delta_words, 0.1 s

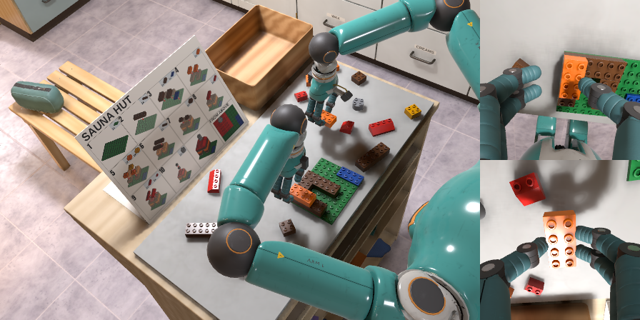R 101 1014 890, 1 100 1, -66 1 -75, 25, tips 0 -20 145, 12 22 146, -12 23 146. L 0 990 647, -1 100 -1, 55 2 84, 40, tips 0 29 145, 12 -28 146, -12 -28 146. Base. Camera 1951, -10 80 59, 99 13 0

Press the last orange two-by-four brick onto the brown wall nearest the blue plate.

R left 12 up 2 near 53 ccw 1 close 15t500523489i500480493m500480493 L left 51 up 6 near 14 ccw 6 open 3t500502501i500499500m500498501 B500500500
